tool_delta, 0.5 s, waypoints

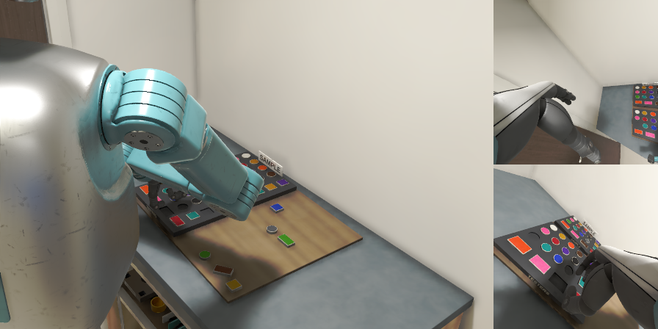R -164 778 1113, 2 100 2, 78 -3 62, 15, tips 17 26 107, 17 68 108, 7 44 71. L -315 231 1178, 0 100 0, -10 0 -99, 96, tips 15 12 123, 21 -106 124, 4 -106 125. Base. Camera 830, 1 51 86, 100 -3 0

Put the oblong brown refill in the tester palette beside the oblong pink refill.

R302491507503501445499t500500500i500500499m499500503 L500500500
